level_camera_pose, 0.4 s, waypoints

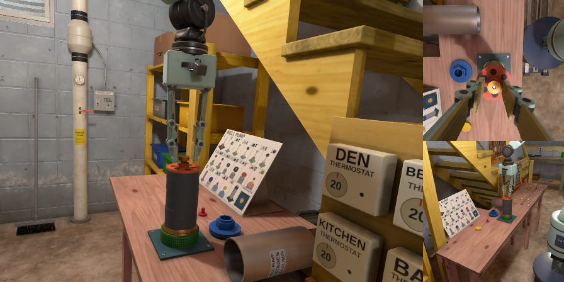R -60 135 681, 0 100 0, -96 0 -29, 39. Camera 386, 1 15 99, 100 -7 0
R485534420500600500404500471039

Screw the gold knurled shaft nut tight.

R485534420500600500443500418039
